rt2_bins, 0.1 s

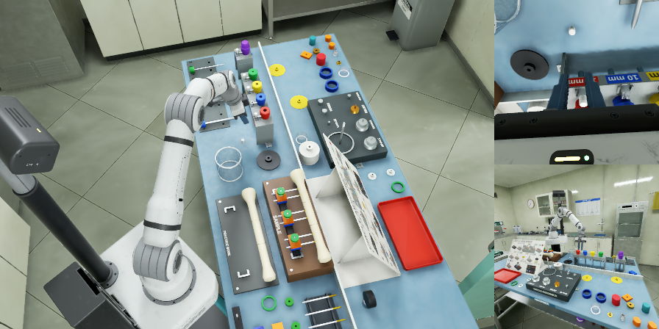R 673 307 138, 23 -15 -96, 54 84 0, 22. Base. Camera -59 -555 1466, 36 43 -82, 72 -70 -5

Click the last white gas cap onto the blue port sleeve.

0 125 129 113 129 130 127 203 128 128 128
